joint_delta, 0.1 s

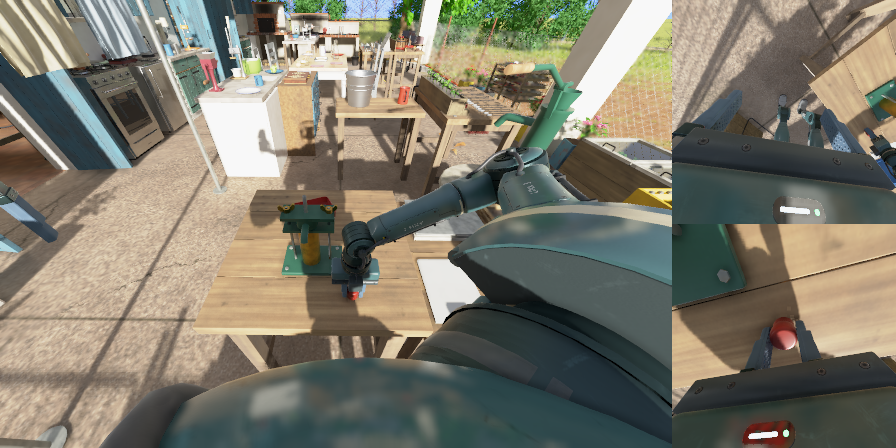R joints 73 64 -109 121 -116 65 99, 328 -266 20, 0 1 -100, -59 -81 0, 32. L joints 109 37 -99 76 104 -97 38, 541 232 329, 0 0 -100, 0 -100 0, 110. Torso joints 418. Base. Head -35 43. Camera 97 -48 571, 59 -42 -69, -58 -82 0

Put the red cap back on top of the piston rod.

R502502502503502503499468 B500500500
